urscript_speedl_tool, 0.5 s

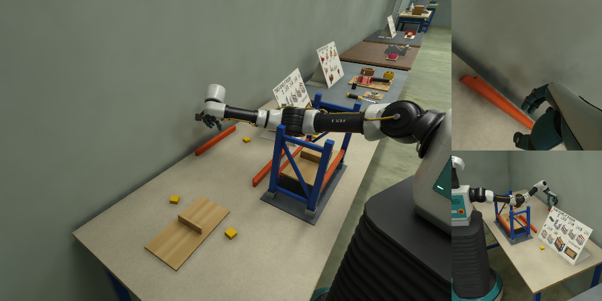R -46 555 1033, 38 89 24, -69 11 71, 40, tips 15 19 125, 24 73 125, 6 74 126, -10 40 66, -22 39 60. Base. Camera 679, 0 56 83, 100 0 0

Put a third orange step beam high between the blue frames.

speedl(in_tool([-0.030, 0.084, 0.123, -0.50, -0.10, -0.02]), a=5)
rq_move(152)
set_thumb([0.000, 0.002, 0.000])
set_index([0.000, 0.000, 0.000])
set_middle([0.000, 0.000, 0.000])
set_ring([0.000, 0.000, 0.000])
set_little([0.000, 0.000, 0.000])
set_base([0.000, 0.000, 0.000])
